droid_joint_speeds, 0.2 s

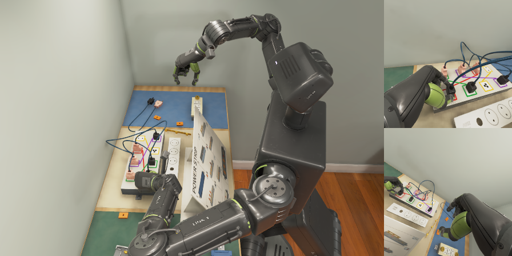R joints 135 56 -101 119 96 -76 50, 423 -178 1175, 1 1 -100, 97 26 2, 29, tips 15 16 124, 15 77 125, 6 44 75, -10 41 65, -21 39 59. L joints 86 47 -117 120 10 -48 149, 486 81 882, 21 -65 -73, -94 -33 3, 10, tips 14 -30 124, 15 -65 125, 7 -45 63, -10 -43 56, -22 -42 51. Torso joints 410. Base. Camera 109 630 1768, 24 -68 -70, -94 -34 1

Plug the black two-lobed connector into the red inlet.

[0.00, 0.00, 0.00, 0.00, 0.00, 0.00, 0.00, 0.70, 0.000, 0.000, 0.000, 0.000, 0.000, 0.000, 0.000, 0.000, 0.000, 0.000, 0.000, 0.000, 0.000, 0.000, 0.000, -0.07, 0.00, 0.01, -0.03, -0.07, 0.01, 0.02, 1.00, 0.000, 0.000, 0.000, 0.000, 0.000, 0.000, 0.000, 0.000, 0.000, 0.000, 0.000, 0.000, 0.000, 0.000, 0.000, 0.000, 0.000, 0.000, 0.00]
